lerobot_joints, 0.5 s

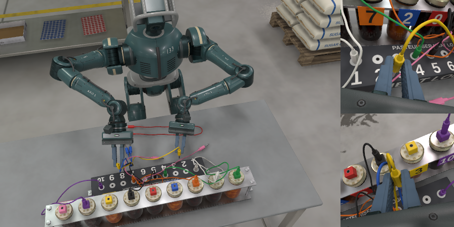R joints 126 40 -123 94 69 -57 74, 639 -247 1057, 75 -14 -65, -19 -98 -1, 14. L joints 93 28 -102 112 27 -62 87, 557 9 942, 82 -29 -50, -33 -94 0, 14. Torso joints 319. Base. Camera 1271 -176 2050, -64 13 -76, 21 98 -1
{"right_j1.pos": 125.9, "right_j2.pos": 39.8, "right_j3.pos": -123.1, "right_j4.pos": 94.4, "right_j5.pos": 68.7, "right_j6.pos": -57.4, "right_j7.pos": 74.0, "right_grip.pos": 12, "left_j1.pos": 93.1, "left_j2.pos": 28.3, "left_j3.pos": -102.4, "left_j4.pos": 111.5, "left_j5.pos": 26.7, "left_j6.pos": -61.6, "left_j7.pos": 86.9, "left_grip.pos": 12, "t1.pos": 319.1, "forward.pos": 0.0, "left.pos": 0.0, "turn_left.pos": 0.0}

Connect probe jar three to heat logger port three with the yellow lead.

{"right_j1.pos": 120.6, "right_j2.pos": 47.5, "right_j3.pos": -123.2, "right_j4.pos": 92.5, "right_j5.pos": 54.5, "right_j6.pos": -39.9, "right_j7.pos": 69.0, "right_grip.pos": 0, "left_j1.pos": 91.3, "left_j2.pos": 27.0, "left_j3.pos": -102.8, "left_j4.pos": 108.4, "left_j5.pos": 24.7, "left_j6.pos": -59.8, "left_j7.pos": 87.0, "left_grip.pos": 0, "t1.pos": 319.8, "forward.pos": 0.1, "left.pos": 0.1, "turn_left.pos": 0.0}
